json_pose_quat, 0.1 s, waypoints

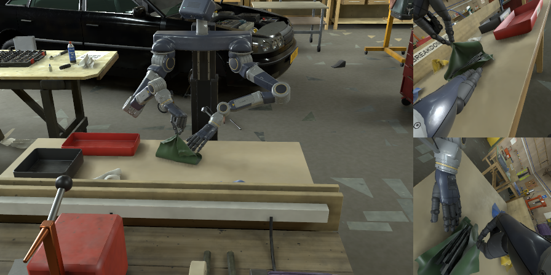R 511 -87 956, 26 -7 -96, 27 96 0, 0, tips 15 40 123, 16 54 124, 7 45 63, -11 43 56, -22 42 51. L 391 2 809, 1 -20 -98, -78 61 -13, 30, tips 55 -104 75, 27 -143 97, 4 -153 102, -17 -145 98, -39 -123 85. Base. Camera 2239 151 1744, -90 -5 -43, -6 100 -1
{"right": {"position": [0.511, -0.087, 0.956], "rotation": [0.136, 0.135, 0.981, -0.018], "gripper": 0.000, "thumb": [0.015, 0.040, 0.123], "index": [0.016, 0.054, 0.124], "middle": [0.007, 0.045, 0.063], "ring": [-0.011, 0.043, 0.056], "little": [-0.022, 0.042, 0.051]}, "left": {"position": [0.391, 0.002, 0.809], "rotation": [0.039, 0.433, -0.896, 0.091], "gripper": 0.030, "thumb": [0.055, -0.104, 0.075], "index": [0.027, -0.143, 0.097], "middle": [0.004, -0.153, 0.102], "ring": [-0.017, -0.145, 0.098], "little": [-0.039, -0.123, 0.085]}, "base": [0.000, 0.000, 0.000]}

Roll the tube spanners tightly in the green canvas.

{"right": {"position": [0.517, -0.090, 0.953], "rotation": [0.135, 0.135, 0.982, -0.017], "thumb": [0.019, 0.063, 0.113], "index": [0.021, 0.031, 0.112], "middle": [0.007, 0.044, 0.064], "ring": [-0.010, 0.043, 0.056]}, "left": {"position": [0.383, -0.016, 0.810], "rotation": [0.037, 0.433, -0.896, 0.091], "gripper": 0.029, "middle": [0.005, -0.153, 0.102]}}
